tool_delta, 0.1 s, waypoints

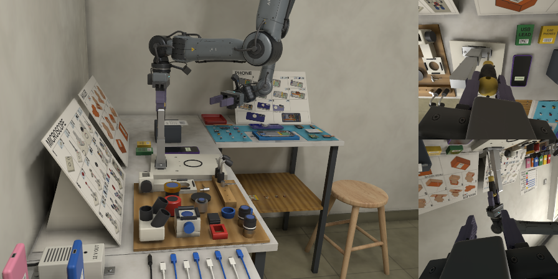R 50 325 1527, -68 6 -73, 73 0 -68, 46. L -155 299 1279, 0 100 -3, 2 3 100, 32. Base. Camera 515, 2 31 95, 100 -5 0

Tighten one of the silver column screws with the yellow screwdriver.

R501500501500500500500 L499500502501499604490 B500500500
